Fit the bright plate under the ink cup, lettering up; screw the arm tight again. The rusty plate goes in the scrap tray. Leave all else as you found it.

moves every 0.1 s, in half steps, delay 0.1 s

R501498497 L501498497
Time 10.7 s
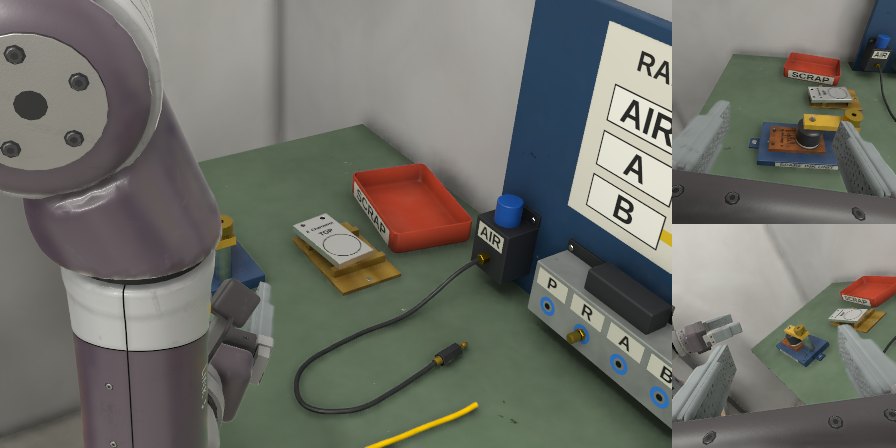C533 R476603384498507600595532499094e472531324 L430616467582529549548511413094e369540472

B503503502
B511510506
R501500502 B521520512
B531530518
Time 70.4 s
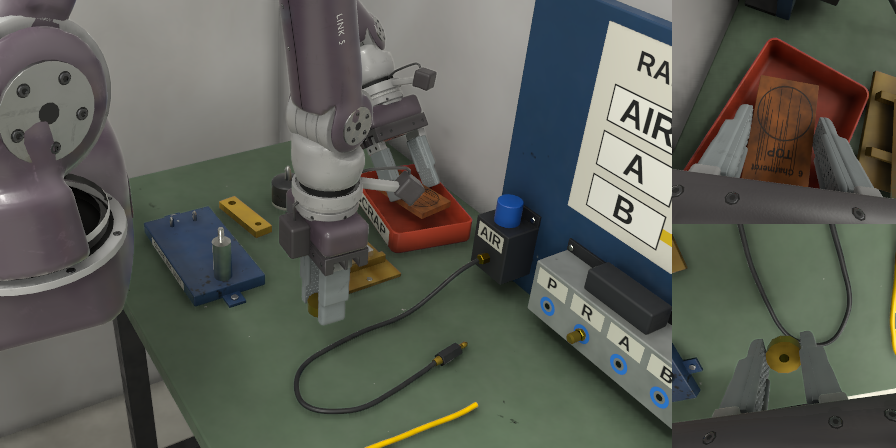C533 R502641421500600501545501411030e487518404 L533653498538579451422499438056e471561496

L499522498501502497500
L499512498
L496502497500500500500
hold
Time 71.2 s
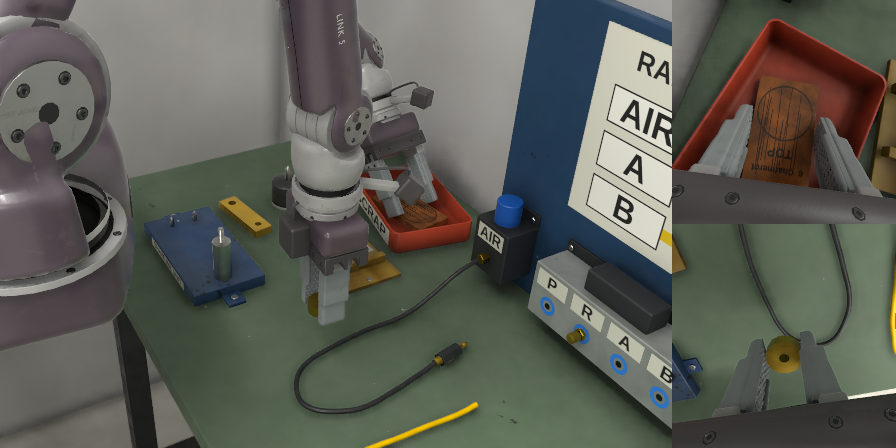C533 R502641421500600501545501411030e487518404 L533658498538579451421499438056e471566495

L498496496500500500507
hold
L496490497
L496478497
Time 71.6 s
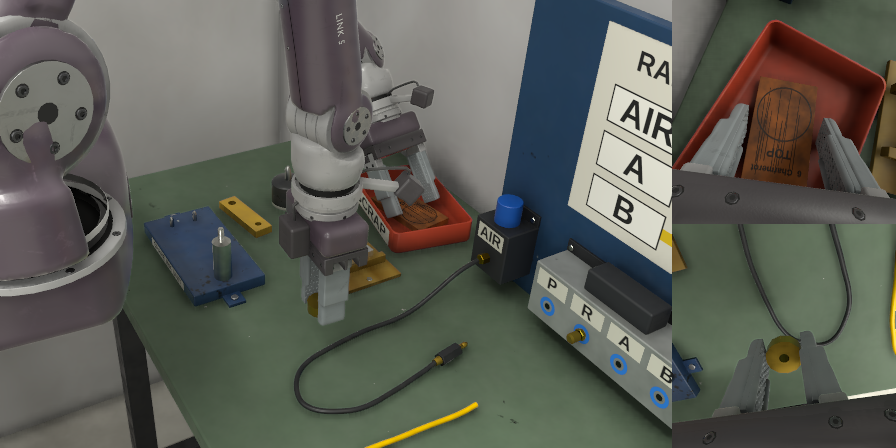C533 R502641421500600501545501411030e487518404 L533658498538579451421499438063e471566495

L496458495
L491446491
L475452474
L456468454500502500500
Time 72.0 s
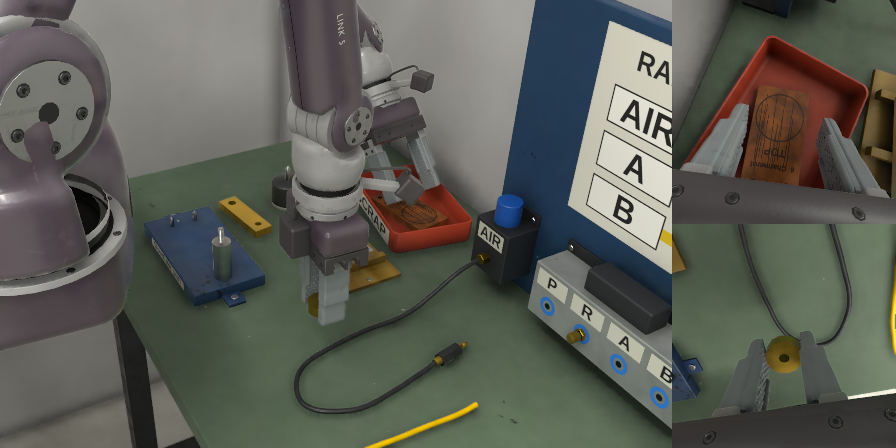C533 R502641421500600501545501411030e487518404 L532650497538579451422499438063e471551496

L438482439
L426492429497504499511
L422496424
L425498425
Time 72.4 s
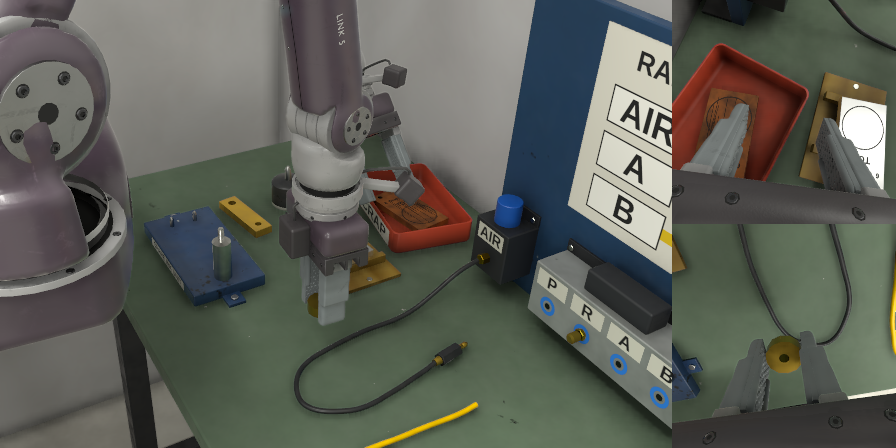C533 R502641421500600501545501411030e487518404 L518646484538578450421500439074e469538493

L436498435498502501500
L449500449
L469500468
L483500484
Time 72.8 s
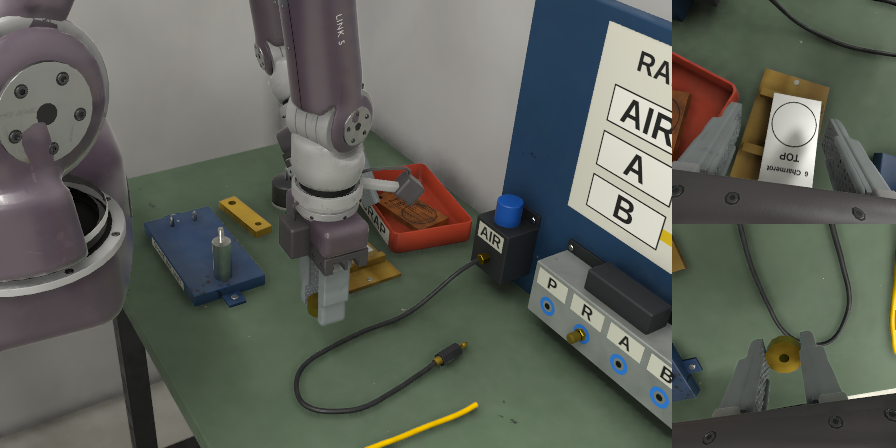C533 R502641421500600501545501411030e487518404 L507646473538578450420500439074e468534490

L495498494500502500500
Le509500509
L499498498
hold
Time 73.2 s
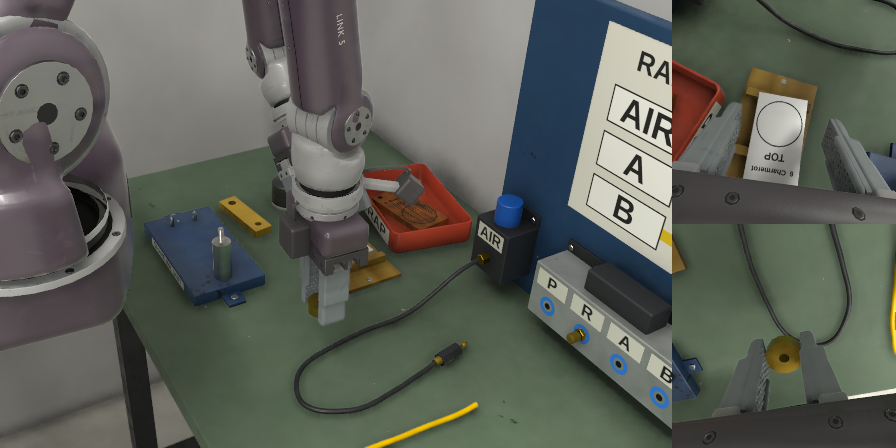C533 R502641421500600501545501411030e487518404 L505646471537578449420499440074e468534490

hold
L498504501
L497512504
L495522504
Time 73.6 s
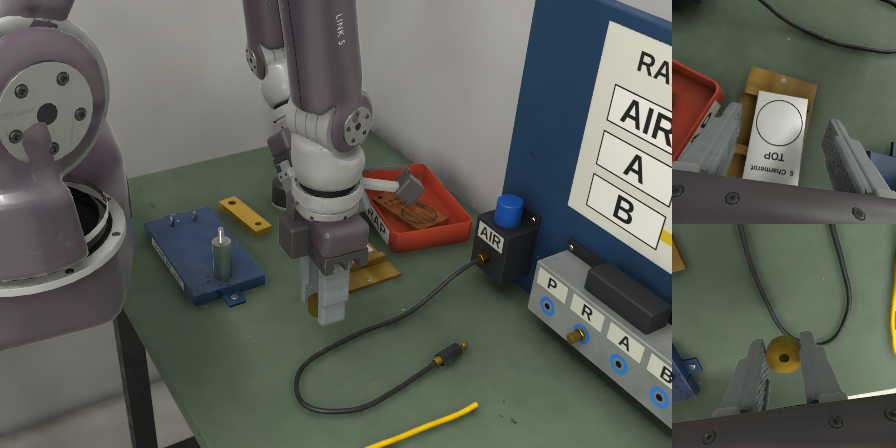C533 R502641421500600501545501411030e487518404 L505648472537578449420499440074e468535491

L497530504
L498530501
L498524501
L499514498
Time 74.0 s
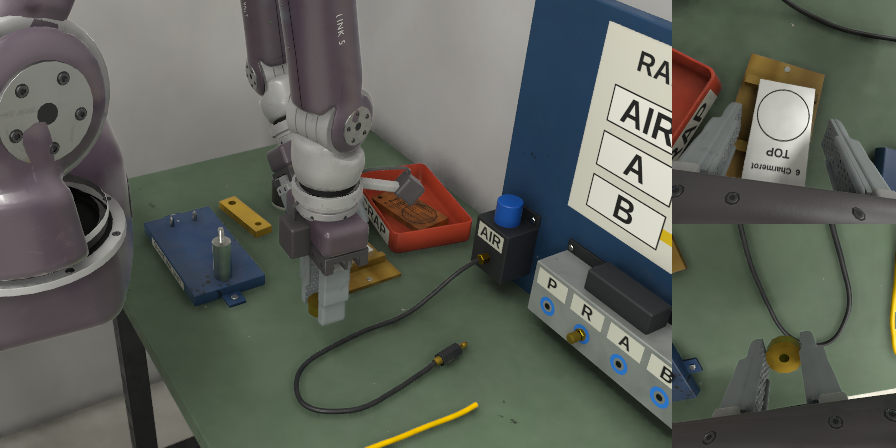C533 R502641421500600501545501411030e487518404 L505654473537578449420499440074e469541492

L499508498500500500500
hold
hold
hold
L498498496500500500460
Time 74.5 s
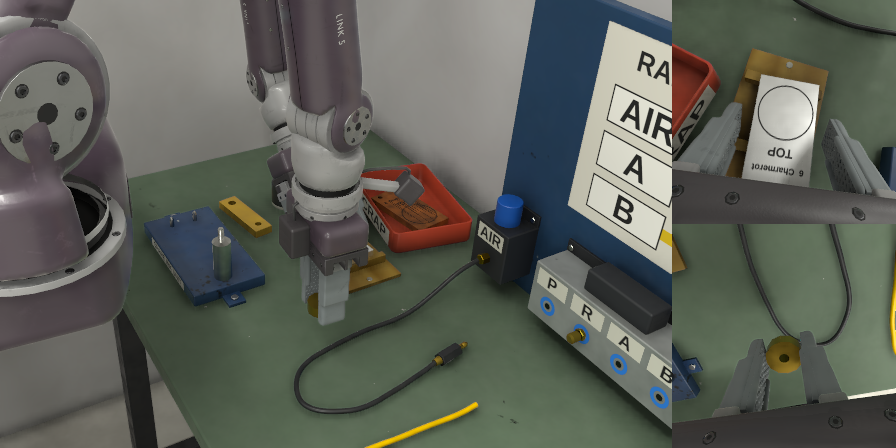C533 R502641421500600501545501411030e487518404 L505655473537578449420499440074e469543492

L498498496500500500460
L499498498500500500460
L497498499500500500490
L497498499500500500490
L499498498500500500490
hold
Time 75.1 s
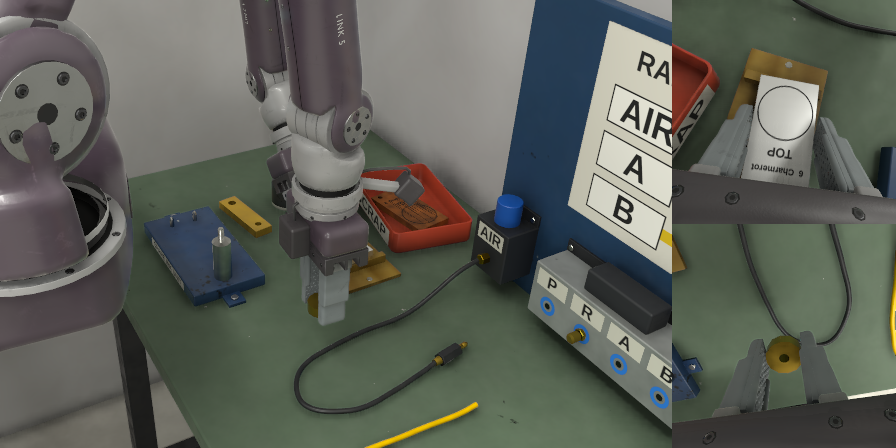C533 R502641421500600501545501411030e487518404 L505655472537578449420499440056e469543492

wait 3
L499486498
L495472498
L484450499500502500500
L466432498500504500500
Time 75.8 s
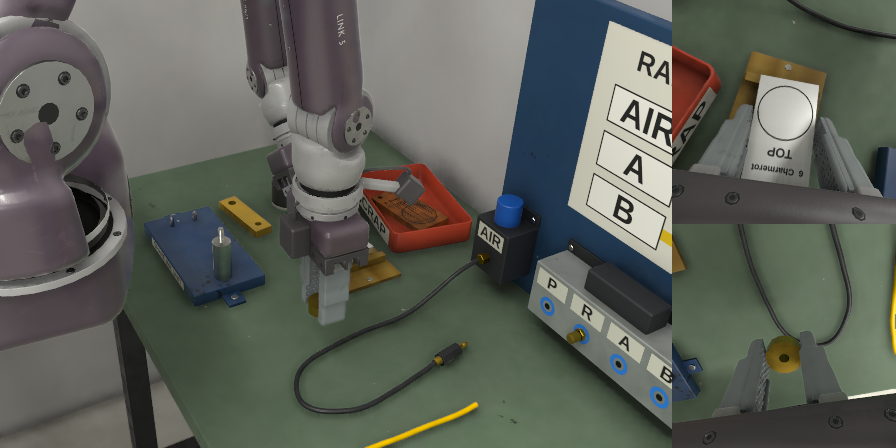C533 R503641421500600501545501411030e487518404 L504653473537578449420499440056e469540492

L437430499499504498500
L412440496499506498500
L396462496500508500500
L392482496498508501500
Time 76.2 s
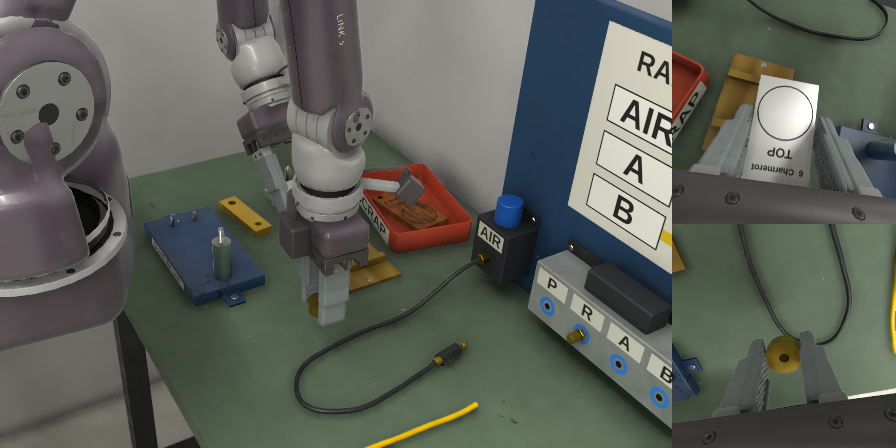C533 R502641421500600501545501411030e487518404 L490639473536578448418500443056e458524495

L392494496498508501500
L394500495501508502500
L405514496501506502500
Re499500498 L423528497498506501500e462532545
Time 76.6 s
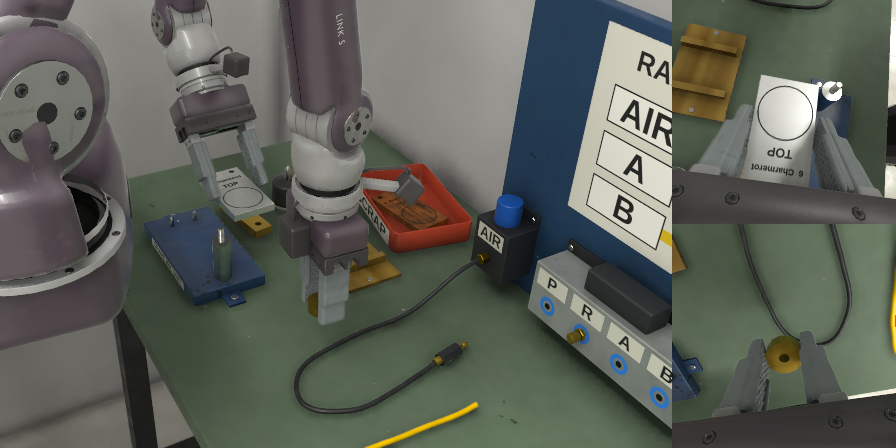C533 R502641421500600501545501411030e487518404 L470638472533578446415500447056e448523501

L452538496e480544538
L476542496
L489534496
L495520498
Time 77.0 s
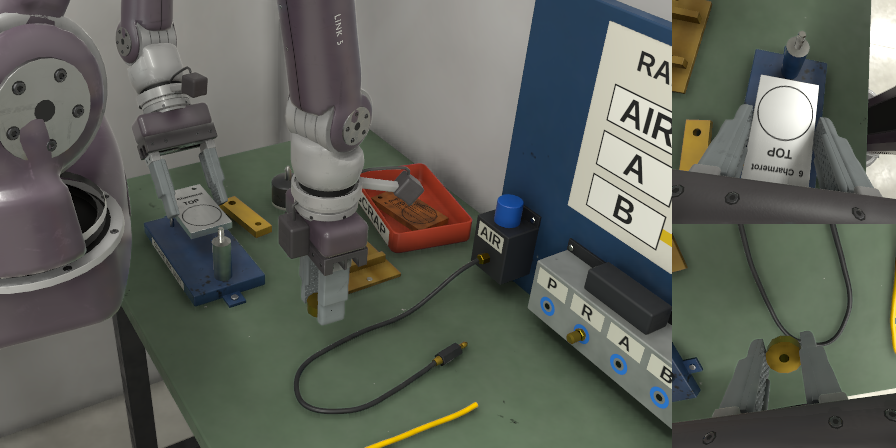C533 R502641421500600501545501411030e487518404 L459647472532577444414499449056e442533509

L497508499
hold
hold
hold
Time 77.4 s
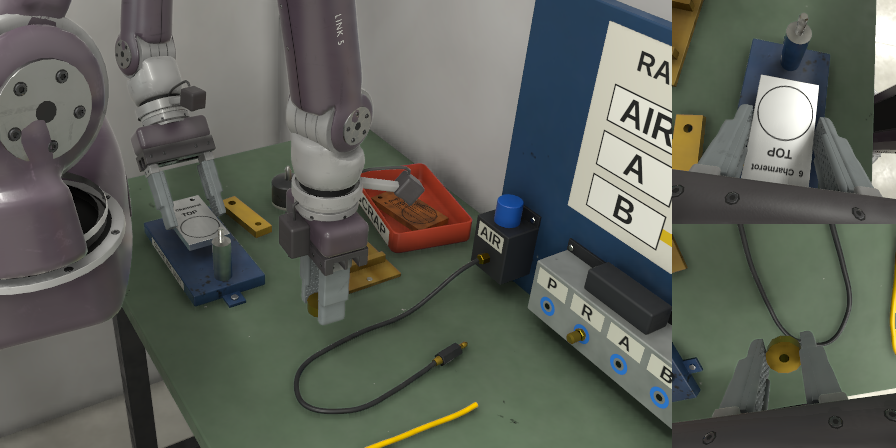C533 R502641421500600501545501411030e487518404 L458649472532577445414499449056e442535509

L501498497
L501504497
L499510498
L499514498
L499516498
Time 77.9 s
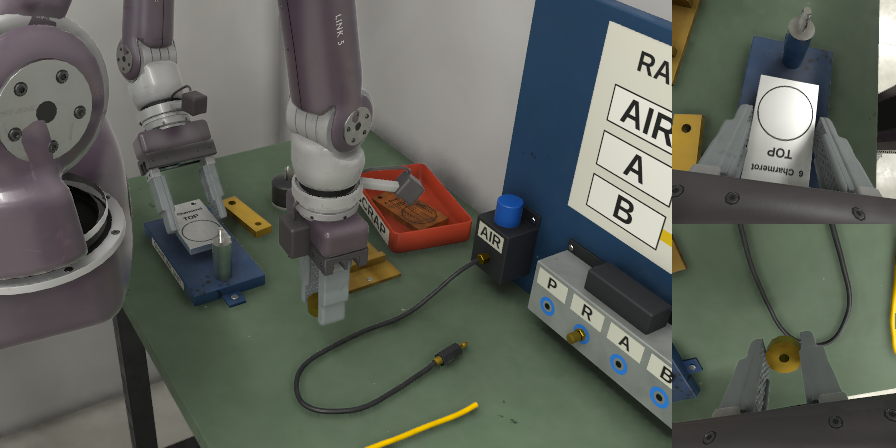C533 R502641421500600501545501411030e487518404 L459652472532577445414499449056e443538510

L499514498
L497510499
L497504499
hold
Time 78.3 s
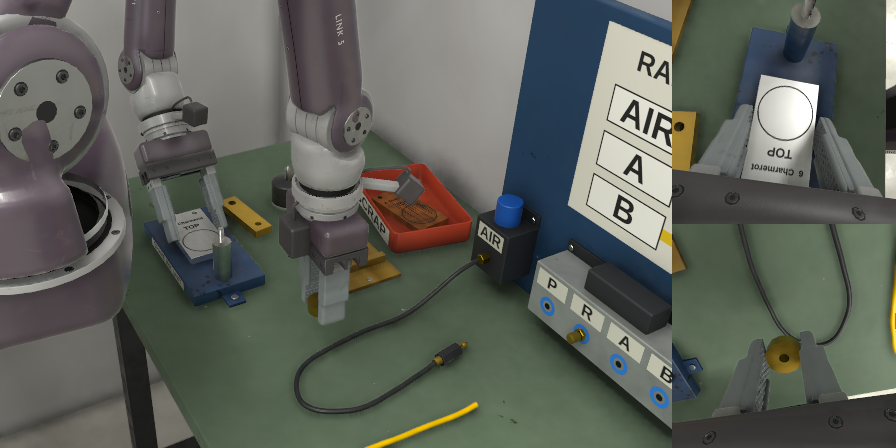C533 R502641421500600501545501411030e487518404 L459655472532577445414499449056e443541510

L499496498
hold
hold
L498498496500500500518
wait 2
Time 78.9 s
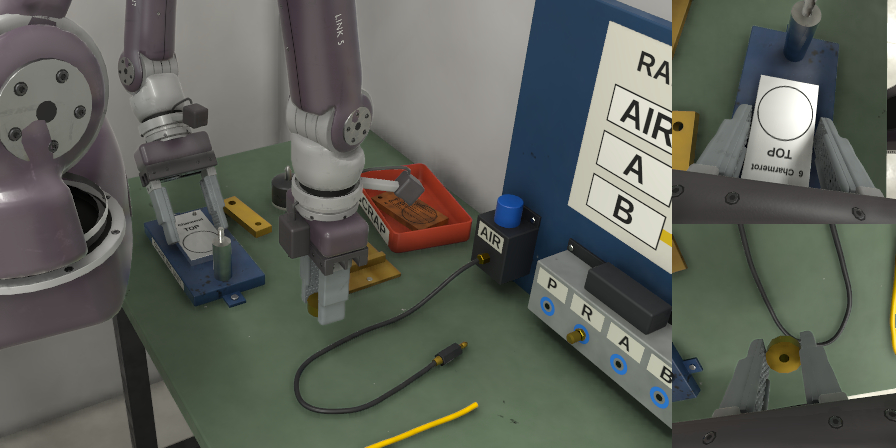C533 R502641421500600501545501411030e487518404 L459655472532577445414499449073e443541510

hold
L499494498
L499482498
L504464505
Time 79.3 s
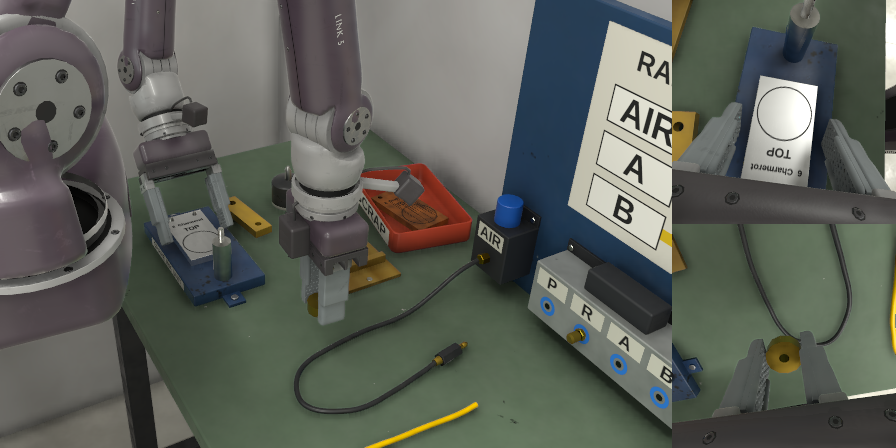C533 R502641421500600501545501411030e487518404 L459653472532577445414499449074e443539510

L516444515502498499500
L532436531502494499500
L551444551500490500500
L566460568498486501500
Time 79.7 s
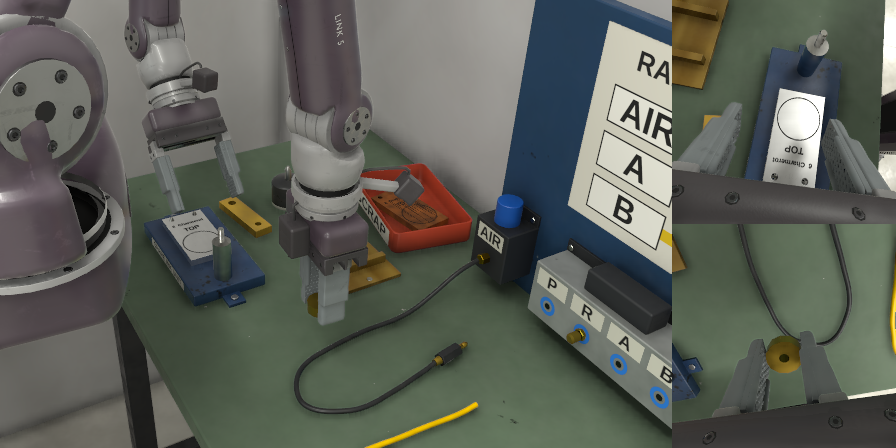C533 R502641421500600501545501411030e487518404 L464643477533578447415500447074e443530508

L572480577498486501500
L574496576500486500493
L573504574501486497500
L565510567501486497500
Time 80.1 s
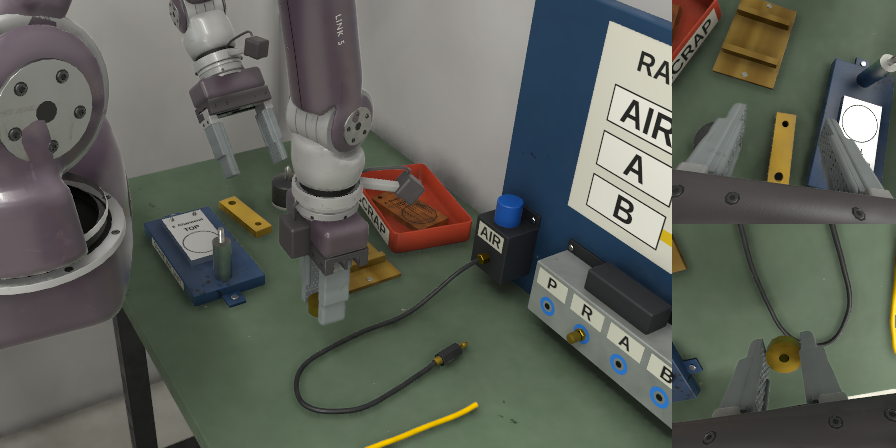C533 R502641421500600501545501411030e487518404 L479640494538578450421498438067e447527508

L550516554502488499500
L532518536502492499500
L517516516
L506510504
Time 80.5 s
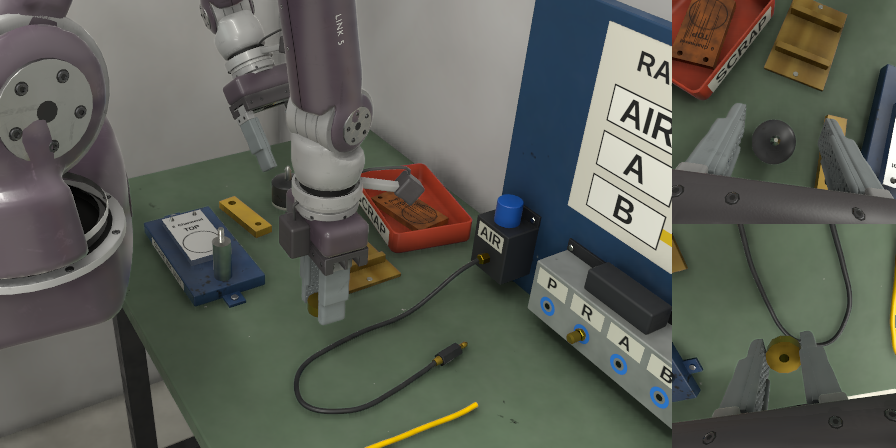C533 R502641421500600501545501411030e487518404 L489643504541578452426499433067e450533510

hold
hold
hold
L499508498
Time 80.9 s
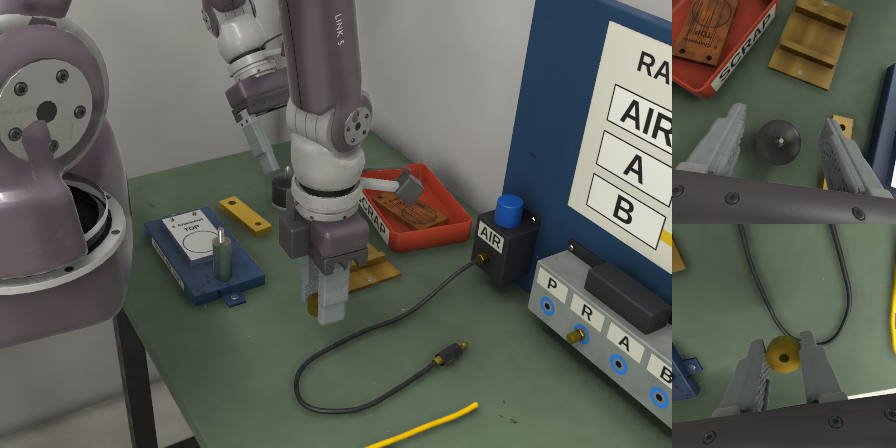C533 R502641421500600501545501411030e487518404 L489644504542578453426499433067e450535510

L499520498
L496534497
L496544497
L499544498
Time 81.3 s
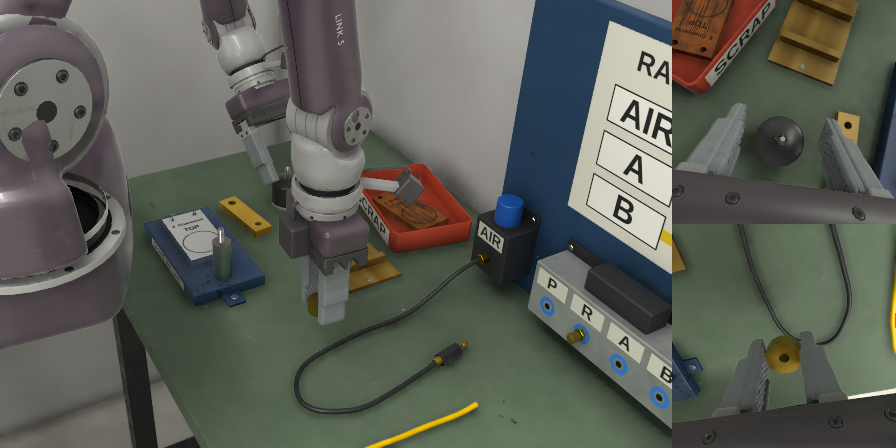C533 R502641421500600501545501411030e487518404 L489650504542578453426499433067e451539511

L499538498500498500500
L499522498
L499510498
L499502498
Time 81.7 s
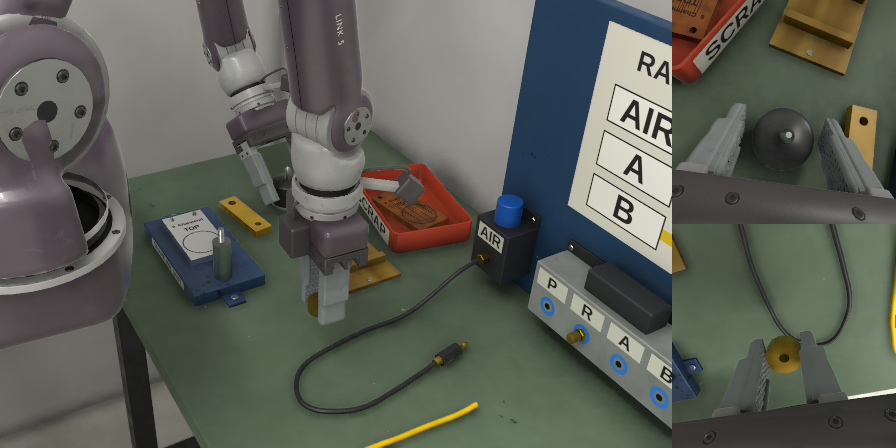C533 R502641421500600501545501411030e487518404 L489657504542577453426499433067e451547512

hold
L499498498502500499460
L499498498500500500460
L499498498500500500460
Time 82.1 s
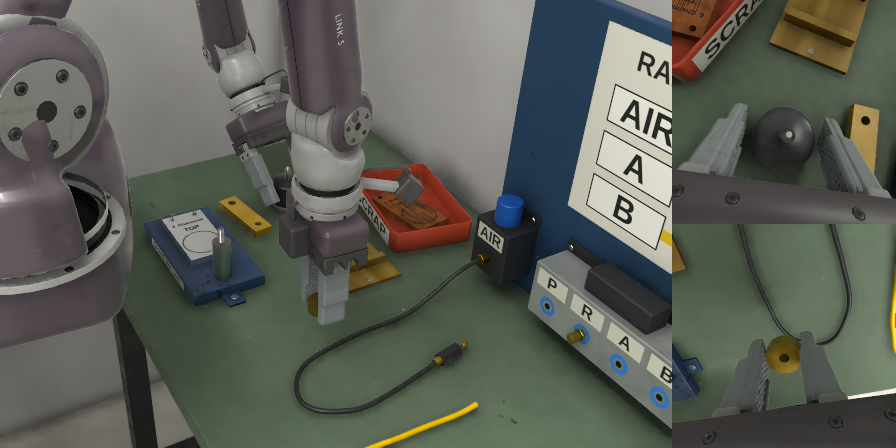C533 R502641421500600501545501411030e487518404 L489658504542577453426499433048e451547512

L499498498500500500490
L499498498500500500490
L499498498500500500490
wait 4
L499488498
L497478495
L490462485500502500500
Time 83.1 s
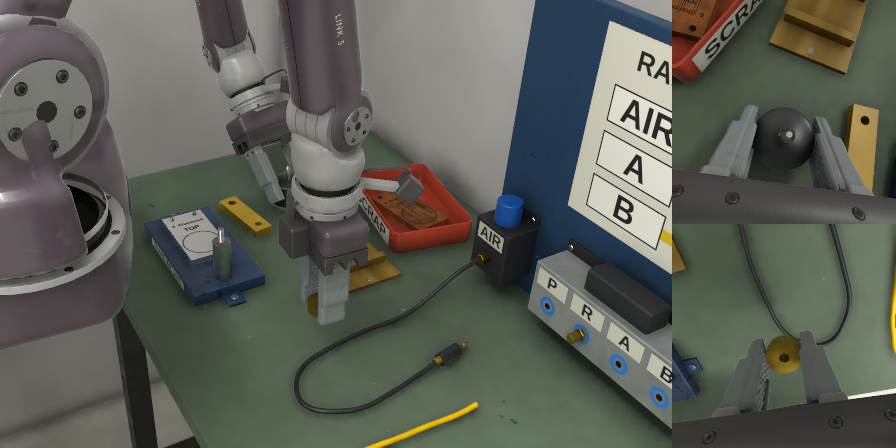C533 R502641421500600501545501411030e487518404 L489656504542577453426499432048e451545511

L479452470500506500500
L463458449500508500500
L448470427500512500500
L439482414500514500500
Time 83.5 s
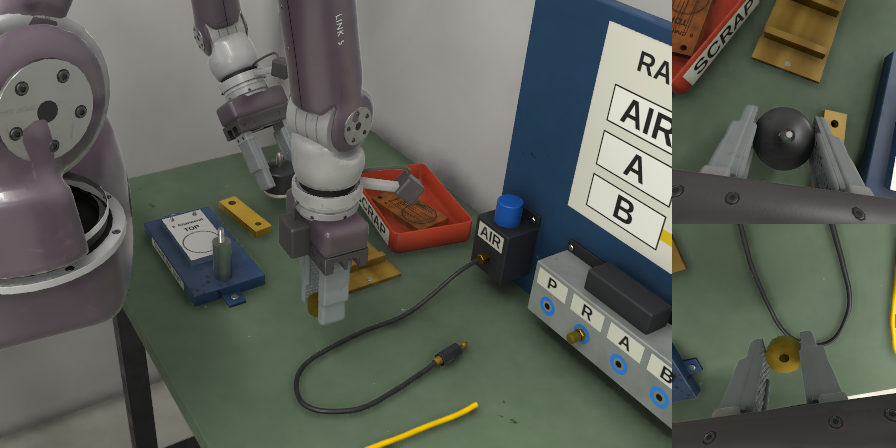C533 R502641421500600501545501411030e487518404 L485649499541578452424499435048e450537510

L436492411498514501500
L436498411498514501500
L436498413500516500500
L443498423500514500500
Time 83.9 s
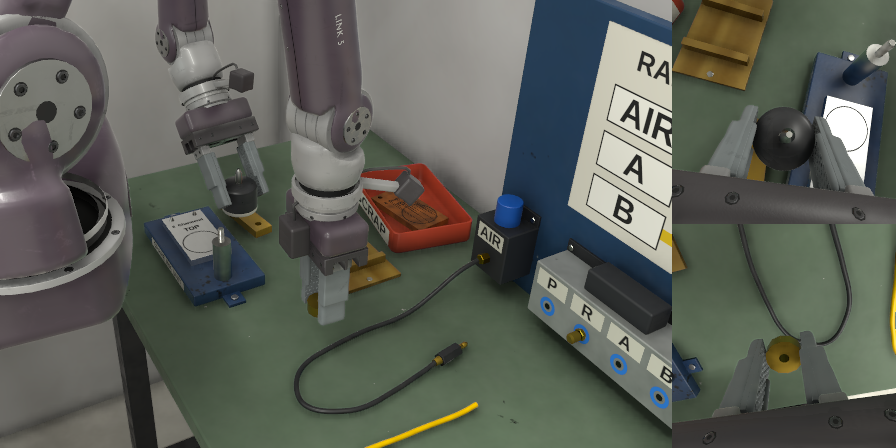C533 R502641421500600501545501411030e487518404 L471647481536578448418499442048e448533507

Re499500498 L456498439498510501500e498504496
L472496460498506501500
L486496480
L494498492500502500500
